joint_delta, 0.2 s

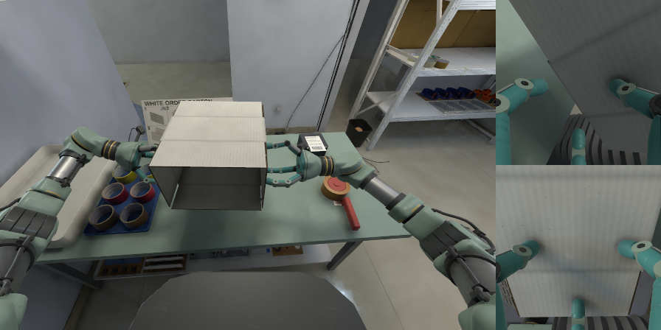R joints 44 40 -51 86 -53 65 -76, 512 -62 287, 1 100 0, -50 1 -87, 100, tips 0 -57 147, 50 30 146, -50 29 147. L joints 50 42 -34 57 -100 112 -123, 558 263 239, 1 -91 -42, 0 -42 91, 80, tips 0 47 147, 42 -24 147, -42 -24 147. Torso joints 473. Base. Head 0 46. Camera 108 0 710, 69 0 -72, 0 -100 0

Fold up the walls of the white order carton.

R506496494499496505502501t500499500i500500500m500500500 L499499501510498495509505t500506500i500500500m500500500 B498494506 E501500
